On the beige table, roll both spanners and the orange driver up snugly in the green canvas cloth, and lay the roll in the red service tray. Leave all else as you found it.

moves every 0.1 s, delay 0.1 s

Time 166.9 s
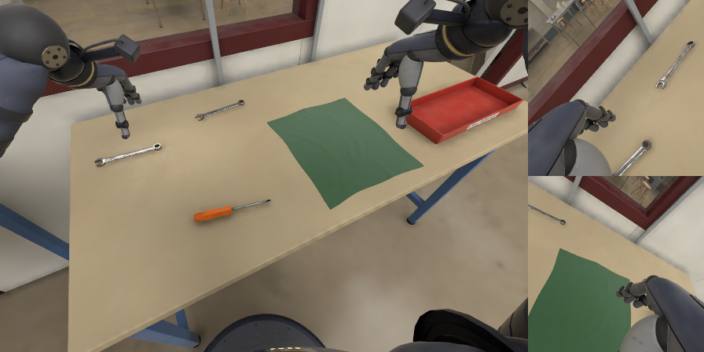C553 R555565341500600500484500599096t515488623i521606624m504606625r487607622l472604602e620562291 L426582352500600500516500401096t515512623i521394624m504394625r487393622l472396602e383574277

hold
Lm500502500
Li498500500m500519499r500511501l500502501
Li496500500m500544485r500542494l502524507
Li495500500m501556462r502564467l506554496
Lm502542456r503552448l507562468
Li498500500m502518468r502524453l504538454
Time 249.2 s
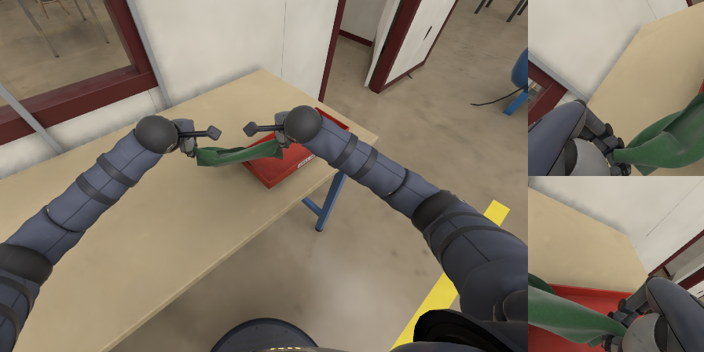C553 R511620371499599517491483598000t515534625i523549625m505549627r488547621l472588610e583602302 L449620364497599516510517402000t515470623i521455624m505458623r488453621l472410609e398600276

hold
hold
R502500501 L503500500
R512499508500496500500 L515499500500498500500
R523499517500492500500 L529499499500496500500
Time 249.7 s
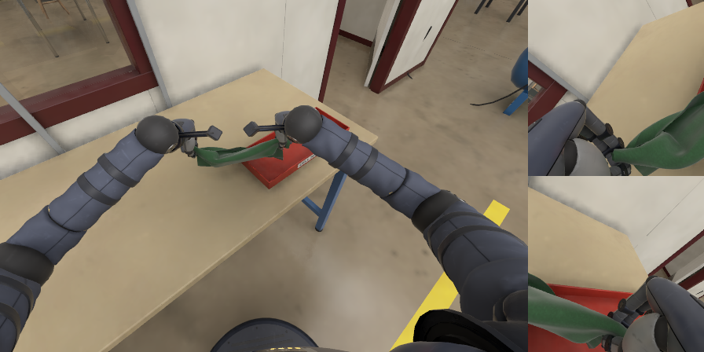C553 R512620371498599517490483598000t515534625i523549625m505549627r488547621l472588610e583602302 L450620364497599516510517402000t515470623i521455624m505458623r488453621l472410609e399600276

R533499524500490500500 L542499499500495500500
R538499527500489501500 L548499500500495500500
R539498528500488501500 L549498500500494500500
R538497528501487500500 L548498500501494500500e541499519
R538498528501488500500 L548498500501494500500e541497517
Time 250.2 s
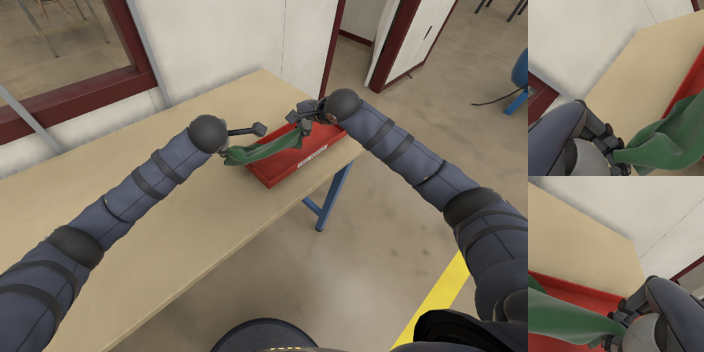C553 R529620384495599516471483594000t515534625i523549625m505549627r488547621l472588610e595596300 L473620364496599516520517403000t515470623i521455624m505458623r488453621l472410609e416603284

R539499528500488501500 L548499500500494500500e544496514
R539498528500488501500 L549499500500495500500e546495512
R537499528501488500500 L548499499500495500500e542489513
R533502525501489500500 L545501499500494500500e536482514
R527508521500491500500 L540504500500495499500e531478514
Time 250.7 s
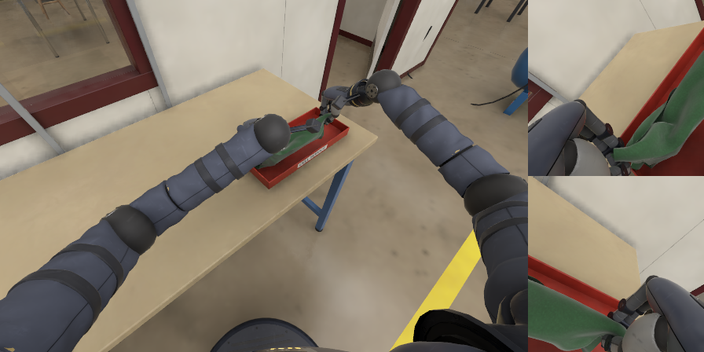C553 R549620399491599515451483585000t515534625i523549625m505549627r488547621l472588610e600588301 L498620364494599516530517406000t515470623i521455624m505458623r488453621l472410609e439599292

R516518513499495499500 L525515500499497499500e516483510
R504525507498498498500 L509525502498499499500e501489506
R495526506497499497500 L496527505496500498500e494493504
R491521509497500497500 L491523508496500498500e492493504
R490516511498500498500 L490518510497500498500e492491505
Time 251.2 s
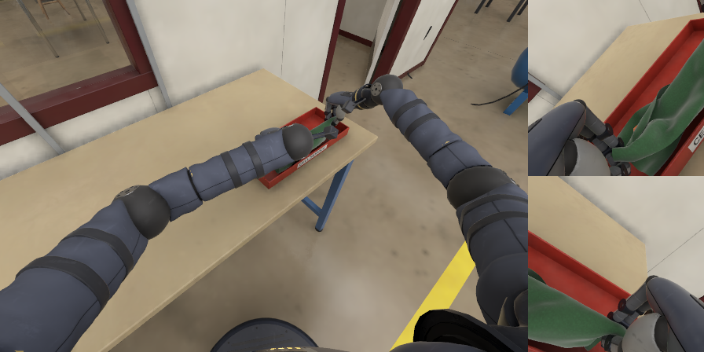C553 R554631406493599510445487582000t516534625i523549625m505549627r488547621l472588610e594588305 L506630365495599512534513407000t515470623i521455624m505458623r488453621l472410609e446592297

R490513511498500498500 L490515512498500499500e493490505
R490511511 L489512512498500499500e494489505
R489510512499500499500 L489511512e495489505
R489510512499500499500 L489510512499500499500e495490504
R489510512 L490511512e498495502
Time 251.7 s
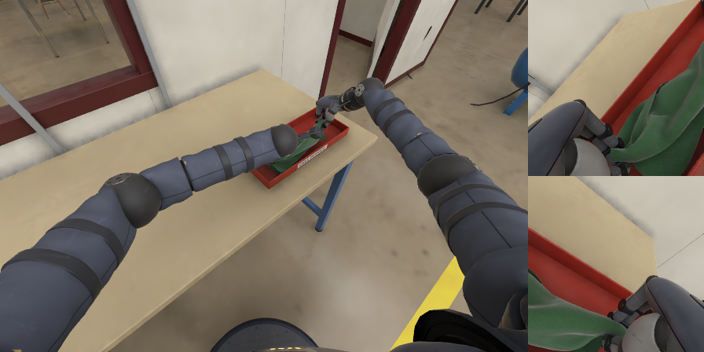C553 R548637412495600507444491583000t516534625i523549625m505549627r488547621l472588610e583587312 L501638372497600509534509406000t515470623i521455624m505458623r488453621l472410609e443586300

R491510512499500499500 L490510512499501500500
R492509510 L491509510498501500500
R494505506 L494505506
hold
hold
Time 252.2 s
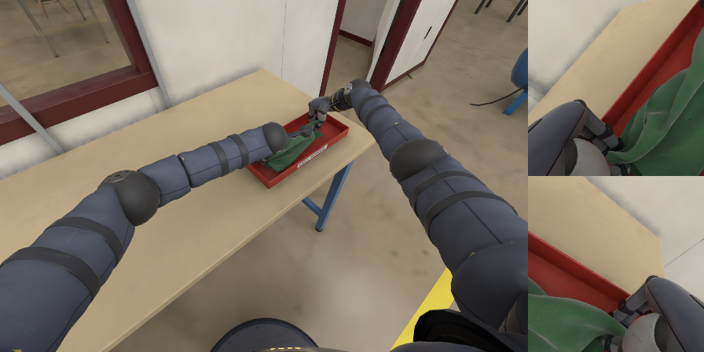C553 R544642416496600506444493583000t516534625i523549625m505549627r488547621l472588610e570583317 L497642377497600506534507406000t515470623i521455624m505458623r488453621l472410609e443585300

Lt501492498i499506497
Lt501498500i500503499m500498501
Lt501499500
R500500500 Li500503499
hold
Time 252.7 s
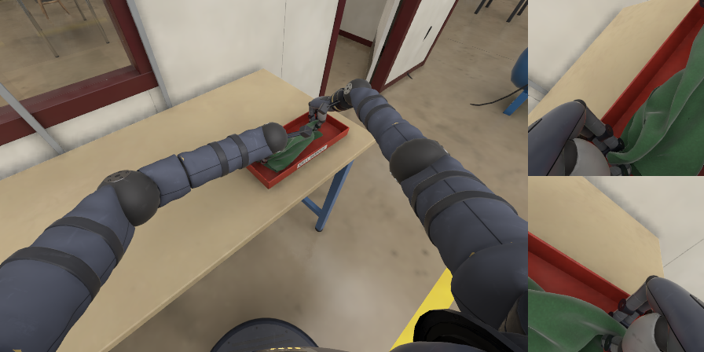C553 R545642416496600506444493583000t516534625i523549625m505549627r488547621l472588610e570583318 L497642377497600506534507406001t515471623i521455624m505456624r488453621l472410609e443585300

hold
hold
hold
hold
hold
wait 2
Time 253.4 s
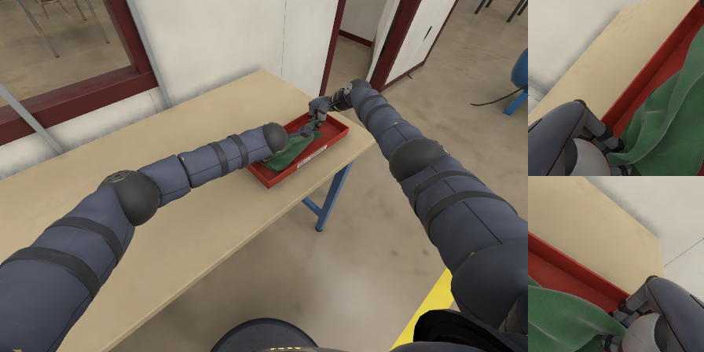C553 R544642417496600506444493583000t516534625i523549625m505549627r488547621l472588610e569583318 L497642377497600506534507406001t515471623i521455624m505456624r488453621l472410609e443585300

hold
hold
hold
hold
hold
